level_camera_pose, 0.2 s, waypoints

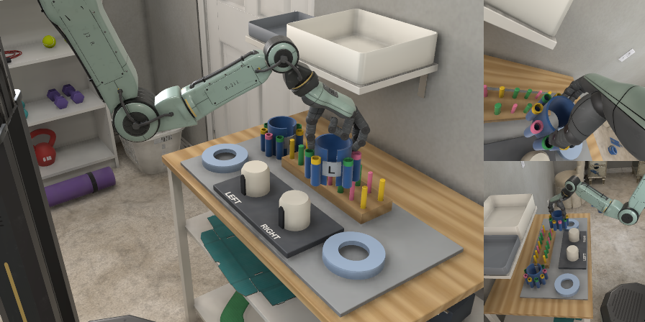R 197 621 1136, 1 100 0, 100 -1 -6, 82, tips 20 5 149, 31 106 150, 8 106 150, -14 52 67. Base. Camera 857, -2 51 86, 100 4 0
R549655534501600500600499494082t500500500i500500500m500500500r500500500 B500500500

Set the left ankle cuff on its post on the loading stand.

R537657542500600500596500472067t501529499i499486500m500484498
